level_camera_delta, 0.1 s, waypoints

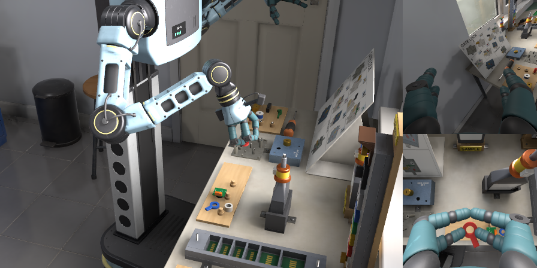R 134 685 1111, 44 89 -14, -29 0 -96, 0, tips 19 -6 109, 19 8 109, -19 15 109, -19 -15 109. L 333 511 1782, 54 36 -76, -83 35 -43, 112, tips 19 66 131, 19 -66 131, -19 -66 131, -19 66 131. Base. Camera 834, 0 51 86, 100 0 0

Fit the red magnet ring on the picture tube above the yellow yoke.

R510485475500531500500t500501499i500499499m500497498r500503498 L500500500 B500500500
